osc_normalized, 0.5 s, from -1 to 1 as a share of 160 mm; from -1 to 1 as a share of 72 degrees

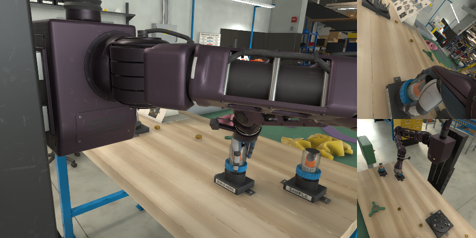R 399 -129 70, -1 0 -100, 81 59 -1, 53, tips 14 7 105, 18 73 105, 3 73 105, -11 66 102, -23 69 91. Base. Camera -154 -488 380, 65 70 -29, 74 -67 4

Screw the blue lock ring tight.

[0.002, 0.004, 0.001, 0.001, 0.001, -0.562, 0.06, -0.004, -0.035, 0.007, -0.005, 0.016, 0.002, 0.005, 0.011, 0.003, 0.003, 0.006, 0.001, 0.000, 0.000, 0.000, 0.000, 0.000, 0.000]
